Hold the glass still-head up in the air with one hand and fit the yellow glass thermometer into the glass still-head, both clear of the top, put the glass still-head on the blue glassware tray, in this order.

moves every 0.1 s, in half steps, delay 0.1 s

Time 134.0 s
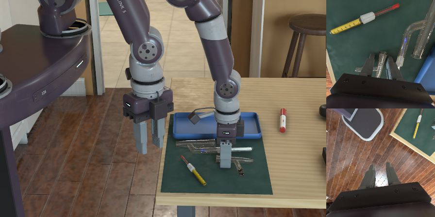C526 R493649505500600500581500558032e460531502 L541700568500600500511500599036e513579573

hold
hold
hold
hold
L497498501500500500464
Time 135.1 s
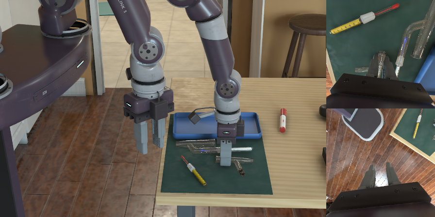C526 R493649505500600500581500558032e460531502 L541700568500600500511500599017e513579573

R521524536500504500500 L499474502500498500500
R530534552500506500500 L499466504499488502500
R536540561501508498500 L499462509498476503500
R536542561501508498500 L500462514495468504500
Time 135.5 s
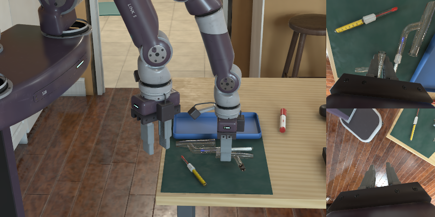C526 R498654512499600500583501556032e464536506 L541695568500600499507501600017e513574574

R534540560501508498500 L498466518494466505500
R532540559501508498500 L498468520494466505500
R534540557501506498500 L499472523494466505500
R534542557501506498500 L500474524495466507500
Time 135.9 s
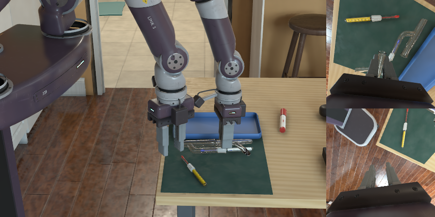C526 R506663525499600500586501551032e471547515 L541688572497600495482505598017e512568579

R534542557501508498500 L500476529495466507500
R533544554501508498500 L500478529495466507500
R531546553502508497500 L498482530496464509500
R531548553502508497500 L498484530496466509500
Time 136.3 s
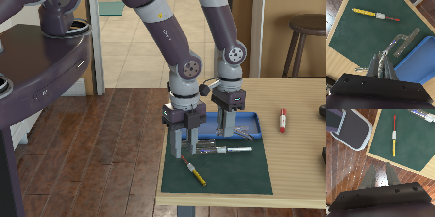C526 R513673538499600499589502546032e476560523 L542683578494599489456507590017e512564585

R531548550501506498500 L500484532497468508500
R524544543501506498500 L501486527498470506500
R517542531502506497500 L499488523498474506500
R511536520502504497500 L498492518498482506500
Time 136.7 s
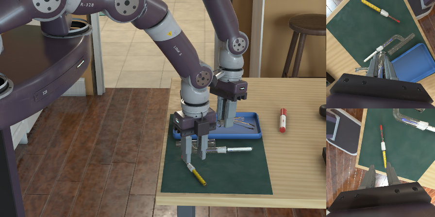C526 R520684549499600500591501541032e478575529 L542680585492598485435506575017e512563592

R506528512 L498494513498488503500
R504516505501502498500
L497496501500498500500
hold
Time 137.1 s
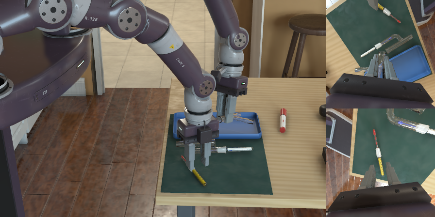C526 R522691552499600500592500539032e478583531 L542679589490598482427505568017e512563595

hold
hold
R498502499
R497506498
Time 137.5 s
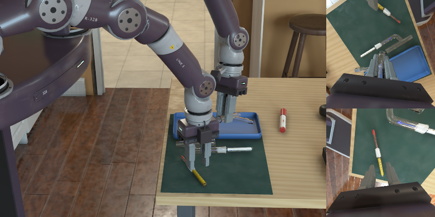C526 R522691552500600500592500539032e479583531 L542679589490598482427505568017e512563595

R497510498498500499500
R497510498
R496510499500502500500
R496508499
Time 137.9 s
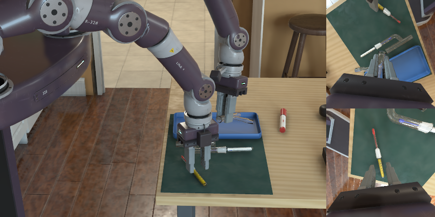C526 R522693552500600500592500538032e478585531 L542679589490598482427505568017e512563595

R497508498
R498510499
R498510499
R498508499
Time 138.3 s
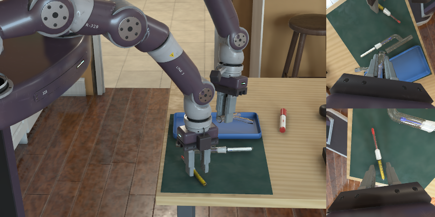C526 R521696552500600500593500538032e478588531 L542679589490598482427505568017e512563595

R498508499
R498508499
R498508499
R497510498
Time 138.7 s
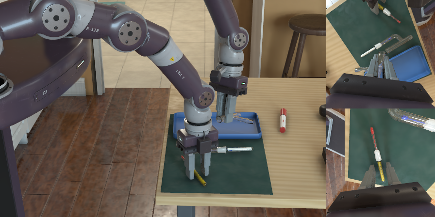C526 R522698552500600500593500538032e478590531 L542679589490598482427505568017e512563595

R496510499
R498510499
R498498499
hold
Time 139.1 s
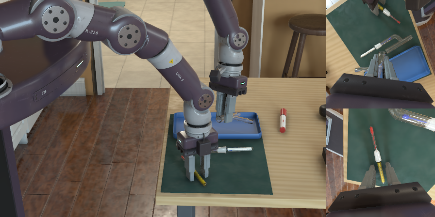C526 R521699552500600500593500538032e478592531 L542679588491598482427505568017e512563595

hold
hold
hold
hold
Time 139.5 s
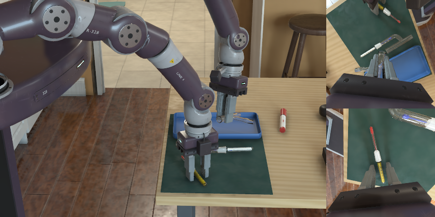C526 R522699552500600500593500538032e478591531 L542679589490598482427505568017e512563595

hold
R497498501500500500468
hold
hold
hold
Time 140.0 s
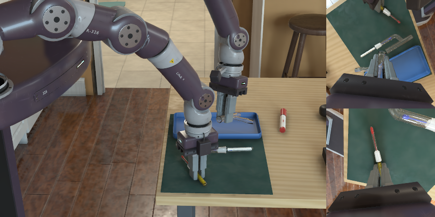C526 R522699552500600500593500538010e478592531 L542679589490598482427505568017e512563595

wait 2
R499486497 L495496497499492502500
R501472498501500498500 L491496492498482506500
R507464497502498497500 L491494489497474508500
R512462496504494498500 L490494486498468511500
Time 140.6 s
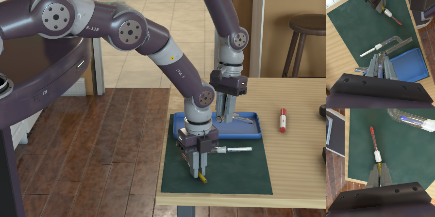C526 R522696552501600500593499538010e478589531 L541679588489598481422504563017e512563595

R518464495506490495500 L490494486498464511500
R524466497508486491500 L490496486498464511500
R528468498510484492500 L487494486496466512500
R531470497511484491500 L487494486498466513500
